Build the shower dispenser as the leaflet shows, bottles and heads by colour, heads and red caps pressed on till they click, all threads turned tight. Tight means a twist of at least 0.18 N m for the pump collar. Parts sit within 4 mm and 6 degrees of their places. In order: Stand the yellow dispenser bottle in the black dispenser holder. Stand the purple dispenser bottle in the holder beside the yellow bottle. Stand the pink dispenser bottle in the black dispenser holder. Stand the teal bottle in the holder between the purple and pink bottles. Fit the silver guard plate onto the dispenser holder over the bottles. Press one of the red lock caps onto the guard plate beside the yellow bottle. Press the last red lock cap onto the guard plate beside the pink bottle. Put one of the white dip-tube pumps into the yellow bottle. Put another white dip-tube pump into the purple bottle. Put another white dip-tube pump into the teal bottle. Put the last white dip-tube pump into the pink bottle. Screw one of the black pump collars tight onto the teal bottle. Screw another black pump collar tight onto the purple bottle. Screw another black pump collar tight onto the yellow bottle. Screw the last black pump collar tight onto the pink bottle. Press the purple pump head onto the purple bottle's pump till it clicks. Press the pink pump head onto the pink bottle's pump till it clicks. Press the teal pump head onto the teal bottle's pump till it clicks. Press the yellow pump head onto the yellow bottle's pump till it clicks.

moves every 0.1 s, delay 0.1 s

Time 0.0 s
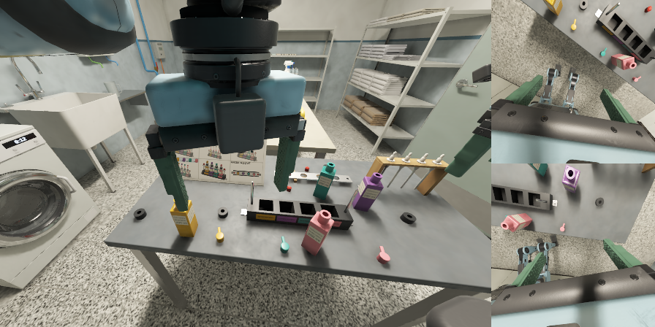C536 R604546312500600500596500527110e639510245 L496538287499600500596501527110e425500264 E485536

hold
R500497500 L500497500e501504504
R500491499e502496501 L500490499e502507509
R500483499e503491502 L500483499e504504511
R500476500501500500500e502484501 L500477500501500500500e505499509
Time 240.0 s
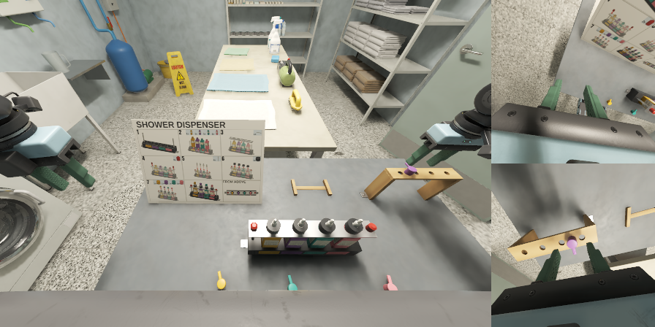C548 R630593335500600505400500503051e639543255 L410574299500600500599500517042e358534244 E500548

hold
hold
hold
hold
hold
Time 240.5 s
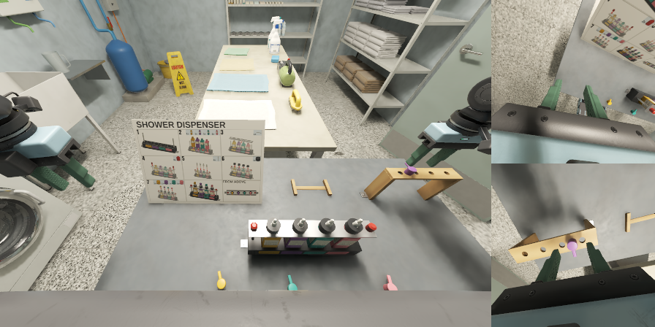C548 R630593335500600500400500502051e638543258 L410574299500600500599500517042e358534244 E500548

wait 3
R501507500500500500495
R501515501500500500489
R502519502
R501519503500499500500
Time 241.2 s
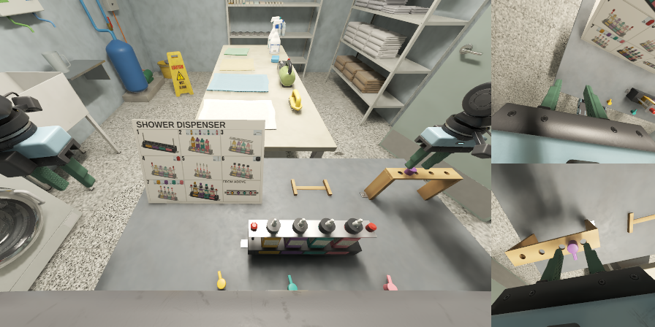C548 R630598335500600500400500502040e638544258 L410574299500600500599500517042e358534244 E500548

R501515502
R501510501
hold
R500501500500500500497
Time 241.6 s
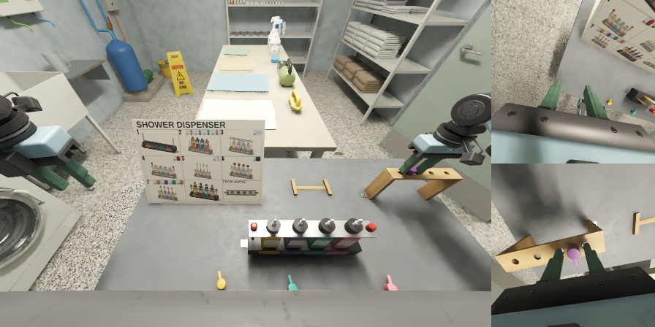C548 R630604336500600500400500501040e638546259 L410574299500600500599500517042e358534244 E500548

R500500501500500500460
hold
R499500500
hold
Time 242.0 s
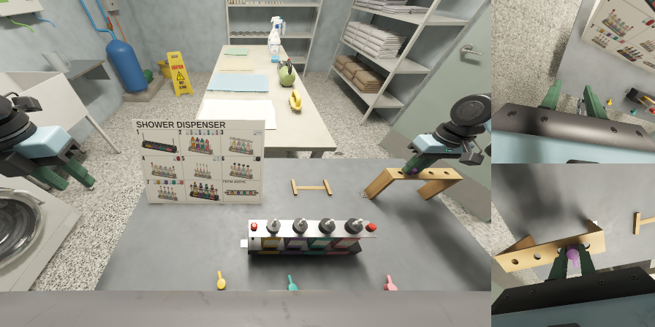C548 R630604336500600500400500501022e638546259 L410574299500600500599500517042e358534244 E500548

hold
hold
R498490499500502500500
R494481497500506500500
R480481491500519500500e503491494
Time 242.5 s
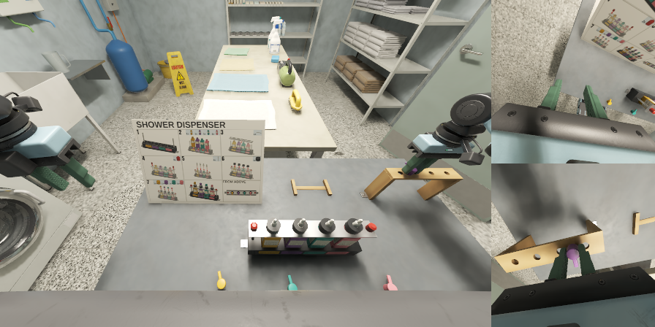C548 R630602336500600500400500502022e638545259 L410574299500600500599500517042e358534244 E500548

R466486484500531500500
R460489481500536500500
R459492481500538500500
R459493481500539501500
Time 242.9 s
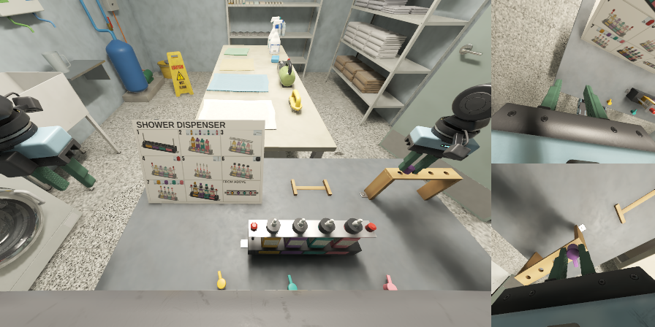C548 R617595330500600501409500541022e640543255 L410574299500600500599500517042e358534244 E500548

R458494481499539501500
R458494481499539501500e498496504
R458493481500539500500e498495505
R458493481500539500500e497496507
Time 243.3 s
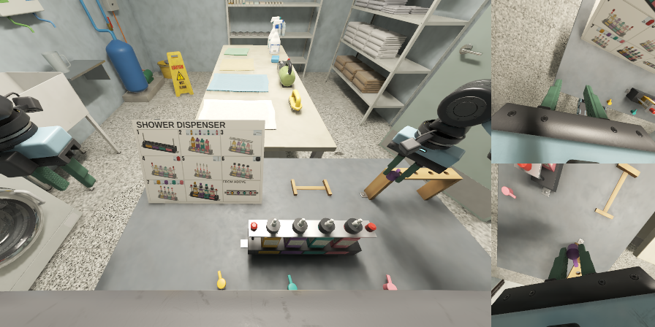C548 R599592321500600500447500585022e640542255 L410574299500600500599500517042e358534244 E500548

R458494481500539500500e495496511
R458493482500539501500
R459494481500539501500
R459493481500539500500
